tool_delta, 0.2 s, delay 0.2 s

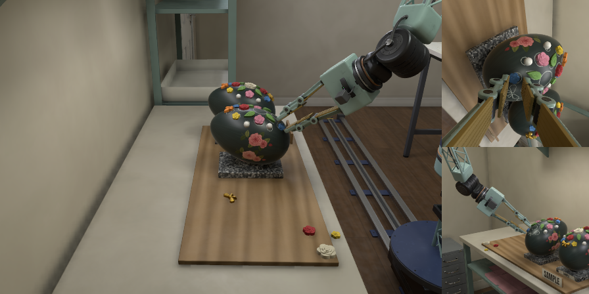R 189 404 1023, -62 64 45, -56 -77 31, 26. Base. Camera 1446, 0 43 90, 100 1 0

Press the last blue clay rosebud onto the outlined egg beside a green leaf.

R500498501500500500499
